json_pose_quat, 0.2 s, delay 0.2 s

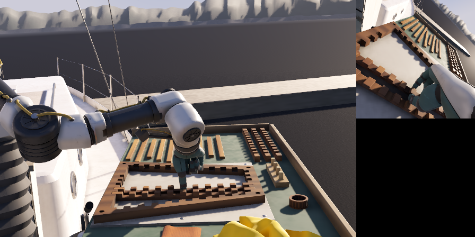R 433 -497 27, 3 4 -100, 58 81 5, 6, tips 15 34 124, 15 63 125, 7 45 63, -10 43 56, -22 41 51. Base. Camera -180 -1420 448, 54 82 -21, 83 -56 -5
{"arm": {"position": [0.433, -0.497, 0.027], "rotation": [0.009, 0.308, 0.951, 0.024], "gripper": 0.006, "thumb": [0.015, 0.034, 0.124], "index": [0.015, 0.063, 0.125], "middle": [0.007, 0.045, 0.063], "ring": [-0.010, 0.043, 0.056], "little": [-0.022, 0.041, 0.051]}, "base": [0.000, 0.000, 0.000]}

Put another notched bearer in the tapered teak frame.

{"arm": {"position": [0.442, -0.497, 0.060], "rotation": [0.010, 0.337, 0.941, 0.024], "gripper": 0.010, "thumb": [0.015, 0.028, 0.125]}}
